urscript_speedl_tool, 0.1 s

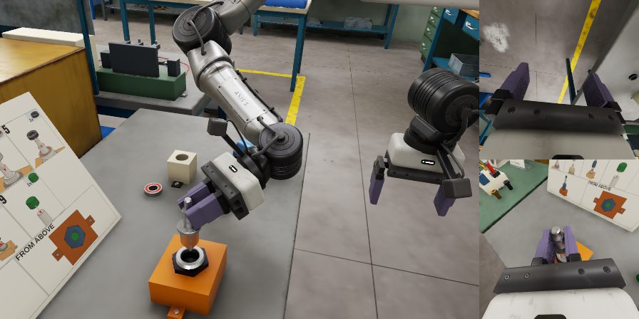R -57 358 415, -80 36 -48, -52 0 86, 19. L 293 351 458, 0 100 0, -97 0 23, 94. Camera 1319, 2 53 85, 100 -4 0

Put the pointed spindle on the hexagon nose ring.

speedl(in_tool([-0.027, 0.001, 0.009, 0.00, 0.00, 0.00]), a=5) # right
rq_move(255) # right
speedl(in_tool([0.000, 0.000, 0.000, 0.00, 0.00, 0.00]), a=5) # left
rq_move(0) # left
